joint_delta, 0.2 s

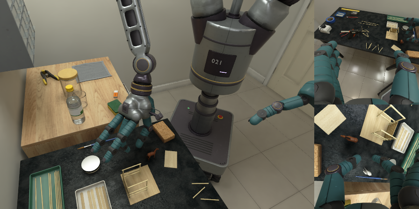R joints 25 58 14 107 53 -23 -58, 744 -253 66, 41 4 -91, 85 -39 36, 39, tips 0 -35 232, 37 164 206, 0 32 234, -37 164 206. L joints 23 34 -10 130 -62 -42 90, 683 272 287, 71 -41 -57, -49 -87 0, 202, tips 0 120 232, 37 -117 234, 0 -117 234, -37 -117 234. Torso joints 217. Camera 1200 -12 753, -71 -23 -66, -35 93 6

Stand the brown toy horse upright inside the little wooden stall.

R484482502519517492508501t500500500i500499500m500500500r500499500
